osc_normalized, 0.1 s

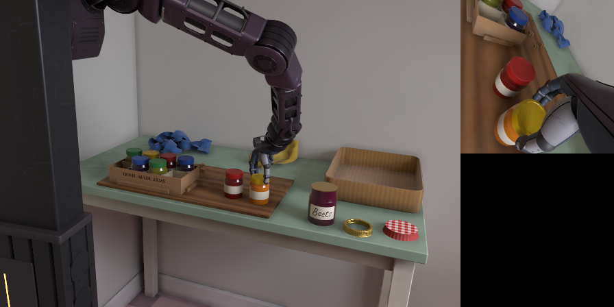R 372 -395 889, -1 0 -100, 78 62 0, 54, tips 13 6 105, 20 72 105, 6 72 105, -8 34 55, -18 33 50. Base. Camera -751 -594 1315, 92 24 -30, 26 -97 3

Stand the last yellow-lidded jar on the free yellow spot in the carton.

[0.000, 0.000, 0.000, 0.000, 0.000, 0.000, -0.14, 0.000, 0.000, 0.000, 0.000, -0.007, 0.000, 0.000, -0.007, 0.000, 0.000, 0.000, 0.000, 0.000, 0.000, 0.000, 0.000, 0.000, 0.000]
